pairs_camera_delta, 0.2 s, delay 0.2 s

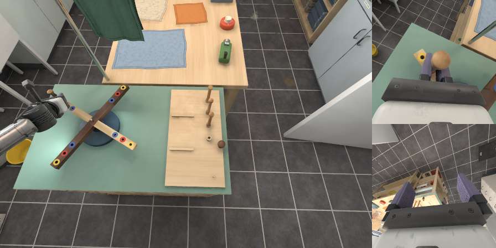R 603 290 154, 12 34 93, -24 92 -31, 94. L -532 -107 732, -22 -51 83, 96 -24 11, 13. Base. Head 2 66. Camera 737, 0 -41 -91

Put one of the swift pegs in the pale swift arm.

R: position x=+0 y=+0 z=+0 | L: position x=+0 y=+0 z=+0 grip=+23 | base forward=+0 left=+0 turn_left=+0.0
